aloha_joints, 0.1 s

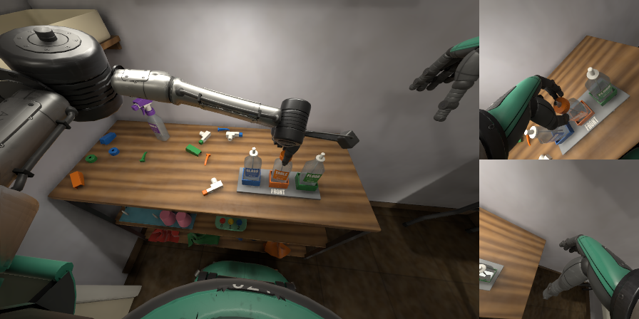R joints 72 79 -40 117 71 -89 42, 477 -351 356, 0 0 -100, 98 -18 0, 96, tips 15 -12 123, 21 106 124, 4 106 125, -13 107 122, -28 104 102. L joints 103 14 -104 107 55 -71 89, 451 -94 172, -1 -1 -100, -97 23 0, 40, tips 15 -19 124, 24 -74 125, 7 -74 125, -10 -40 66, -21 -39 59. Torso joints 257. Base. Camera 127 9 543, 62 8 -78, 11 -99 -1
[1.801, 0.250, -1.814, 1.862, 0.960, -1.247, 1.550, 0.42, 0.015, -0.019, 0.124, 0.024, -0.074, 0.125, 0.007, -0.074, 0.125, -0.010, -0.040, 0.066, -0.021, -0.039, 0.059, 1.260, 1.372, -0.697, 2.034, 1.244, -1.551, 0.730, 1.00, 0.015, -0.012, 0.123, 0.021, 0.106, 0.124, 0.004, 0.106, 0.125, -0.013, 0.107, 0.122, -0.028, 0.104, 0.102, 0.257, 0.000, 0.000, 0.000]

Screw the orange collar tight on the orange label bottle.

[1.762, 0.085, -1.788, 1.727, 1.005, -1.568, 1.936, 0.41, 0.015, -0.019, 0.124, 0.024, -0.074, 0.125, 0.006, -0.073, 0.125, -0.010, -0.040, 0.066, -0.021, -0.039, 0.059, 1.251, 1.375, -0.702, 2.036, 1.241, -1.540, 0.732, 1.00, 0.015, -0.012, 0.123, 0.021, 0.106, 0.124, 0.004, 0.106, 0.125, -0.013, 0.107, 0.122, -0.028, 0.104, 0.102, 0.260, 0.000, 0.000, 0.000]
